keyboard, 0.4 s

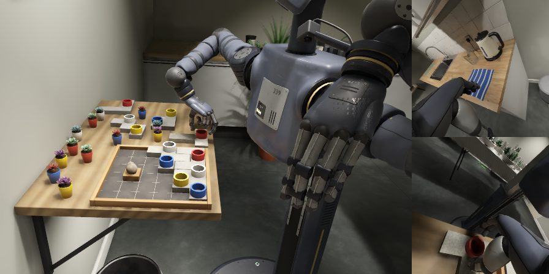R 15 498 1112, 0 100 0, 97 0 -25, 56, tips 15 11 125, 24 82 125, 6 82 126, -10 40 66, -22 39 59. L 156 220 359, 0 100 0, 68 0 74, 96, tips 15 12 123, 21 -106 124, 4 -106 125, -13 -107 122, -28 -104 102. Camera 1410, 3 43 90, 100 -6 0

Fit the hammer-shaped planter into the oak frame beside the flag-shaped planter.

R> f13 s1 x14 thumb 0 3 0 index 0 -5 0 middle 0 -7 0
